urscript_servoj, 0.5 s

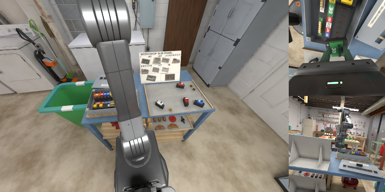R joints -8 26 91 -1 62 83, 508 -1 181, 0 -1 -100, 96 27 0, 40. Torso joints 457. Camera -91 -14 667, 66 -12 -74, -18 -98 0
servoj([-0.1474, 0.4591, 1.5930, -0.0104, 1.0905, 1.4546])
rq_move(163)
set_torso([0.457])

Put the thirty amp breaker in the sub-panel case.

servoj([-0.3738, 0.5057, 1.5425, 0.0016, 1.0938, 1.9847])
rq_move(255)
